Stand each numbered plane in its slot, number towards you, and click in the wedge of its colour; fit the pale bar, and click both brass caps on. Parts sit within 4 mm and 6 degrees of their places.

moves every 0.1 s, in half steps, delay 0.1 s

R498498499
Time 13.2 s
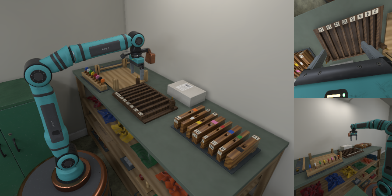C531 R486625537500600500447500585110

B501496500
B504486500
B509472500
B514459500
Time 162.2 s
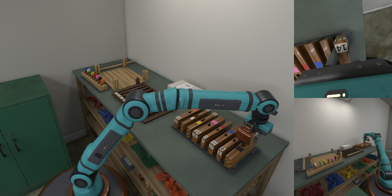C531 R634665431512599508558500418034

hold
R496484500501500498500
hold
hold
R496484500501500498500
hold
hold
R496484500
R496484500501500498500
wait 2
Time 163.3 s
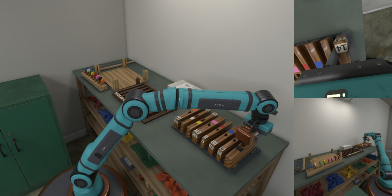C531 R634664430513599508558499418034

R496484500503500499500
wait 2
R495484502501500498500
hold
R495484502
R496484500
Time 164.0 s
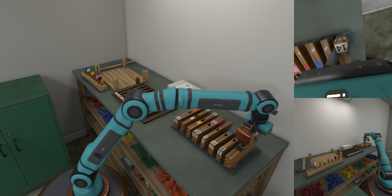C531 R634664430513599509557499418034

R496484500503500497500
hold
hold
hold
R496484500
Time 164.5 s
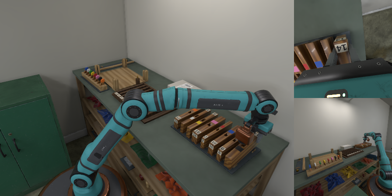C531 R634664430514599509557500418034

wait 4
R496484500
hold
R494484499501500498500
hold
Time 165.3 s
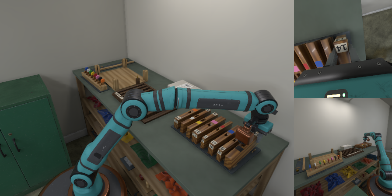C531 R634663430515598510557500418034

hold
R495484502
hold
hold
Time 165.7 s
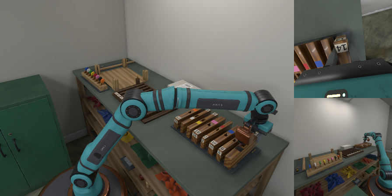C531 R634663430515598510557499418034

hold
hold
R496486500
hold
R496484500503500499500
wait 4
R494484499
hold
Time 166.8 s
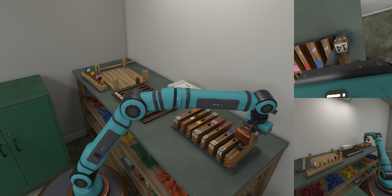C531 R634663430516598510557499418034

hold
hold
R495484502
hold
R495484502501500498500
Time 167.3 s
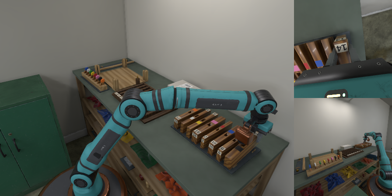C531 R634662430516598511557499418034

hold
hold
hold
hold
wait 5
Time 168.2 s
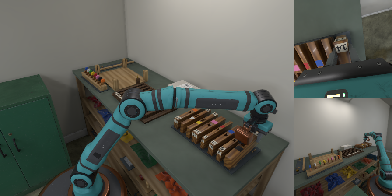C531 R634662430517598511557499418034

hold
hold
hold
hold
hold
R496486500500500500500
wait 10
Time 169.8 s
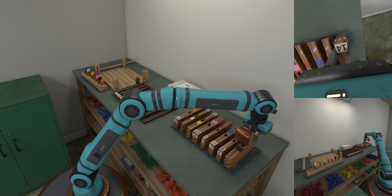C531 R633662430517598512557500418034

hold
R496486500
hold
hold
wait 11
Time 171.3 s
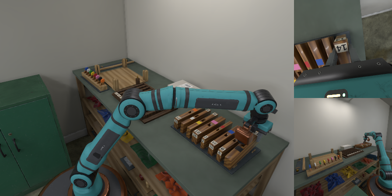C531 R633661430517598512557500418034

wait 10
R496494500501500498500
R496496500
R496500500
R496502500501500498500
hold
hold
R496502500501500498510
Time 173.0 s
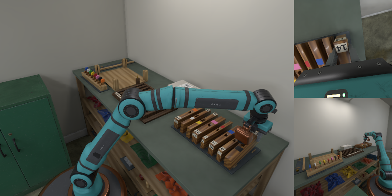C531 R633661430518598512558500418034

R496502500501500498506
hold
hold
R496500498
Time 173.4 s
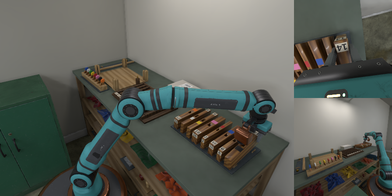C531 R633661430518598512558499418040

R488500493
R474502485
R453506471
R438510461
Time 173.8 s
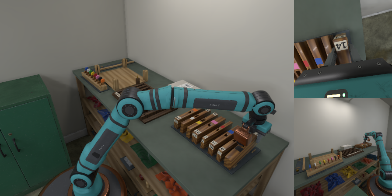C531 R631662429518597512558499418040

R441510460
R454506470
R474504485
hold
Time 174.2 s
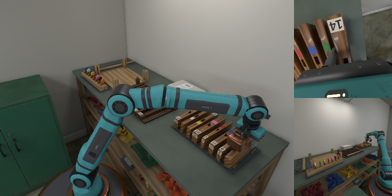C531 R622664422519597512558499418040

hold
R497496501500500500460
hold
hold
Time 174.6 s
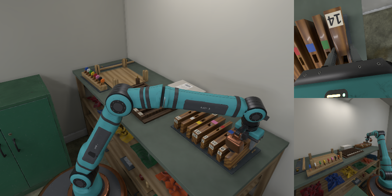C531 R621665421518597512558499418040

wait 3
R497494501
hold
R497492501499500502500
R497490501
hold
R497488503
hold
hold
R497486501
hold
R497486501500500500500
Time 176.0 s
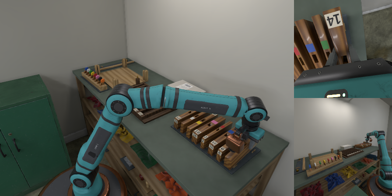C531 R621665421518598512557500418034

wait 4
R497486501500500500500
hold
hold
R497486501501500498500
hold
R497486503
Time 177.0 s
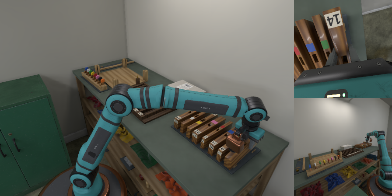C531 R621664421518597513558500418034

hold
R497486503
hold
R497484501501500498500
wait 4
R496484500501500498500
hold
hold
hold
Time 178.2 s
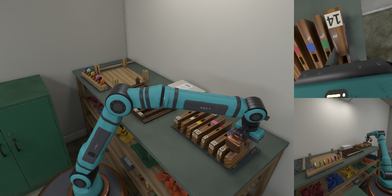C531 R621664421519597513558500418034

R496484500501500498500
hold
R496484500502500496500
hold
R496484500
hold
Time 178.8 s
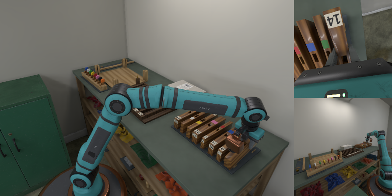C531 R621664421520597514558500418034

R496484500
R496484500
R496484500
R496484500501500498500
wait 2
R496484500501500498500
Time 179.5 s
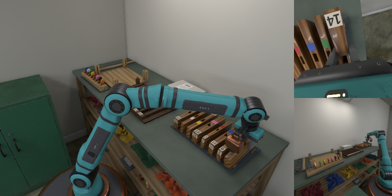C531 R621663421521597514558500418034

hold
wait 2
R496486500501500498500
hold
R496484500501500498500
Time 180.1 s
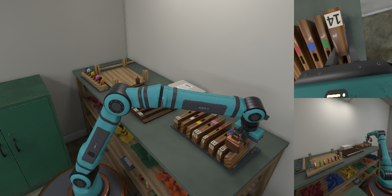C531 R620663421521597514558500418034

hold
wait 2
R496486500501500498500
hold
R494486499501500498500
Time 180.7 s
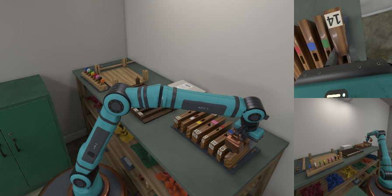C531 R620663421522597515558500418034

hold
R494484499
R496484500501500498500
hold
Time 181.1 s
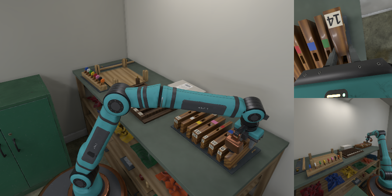C531 R620663421522596515558500418034

hold
hold
R496486500
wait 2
R496486500501500498500
hold
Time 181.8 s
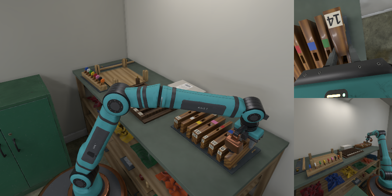C531 R620663421523596516558500418034

hold
R496484500
hold
R494484499501500498500
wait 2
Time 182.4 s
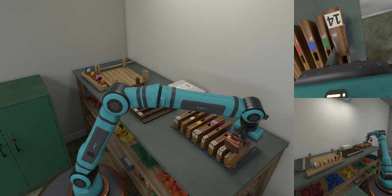C531 R620662421523596516558500418034

hold
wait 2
R496484500501500498500
hold
hold
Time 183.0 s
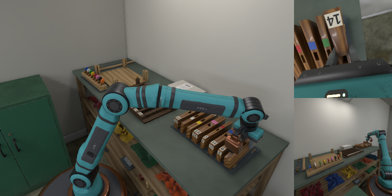C531 R620662421524596516558500418034

hold
R494486499
hold
R494486499501500498500
R494484499
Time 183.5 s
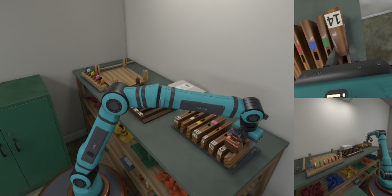C531 R620662421524596517558500418034

hold
hold
hold
hold
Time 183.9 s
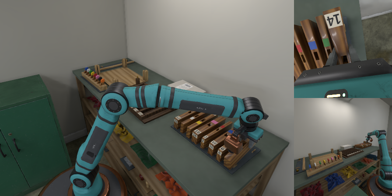C531 R620662421525595517558500418034

R494484499501500498500
hold
hold
hold
hold
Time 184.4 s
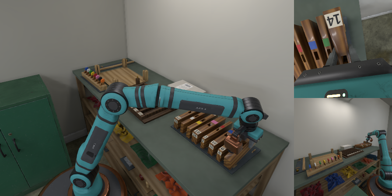C531 R620662420525595517558500418034

hold
hold
R494484499501500498500
hold
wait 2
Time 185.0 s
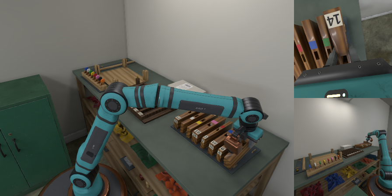C531 R620661420526595518558500418034

hold
hold
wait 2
R494484499501500498500
hold
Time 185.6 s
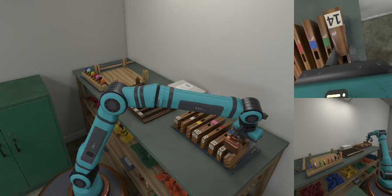C531 R619661420526595518558500418034

hold
hold
hold
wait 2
R494486499
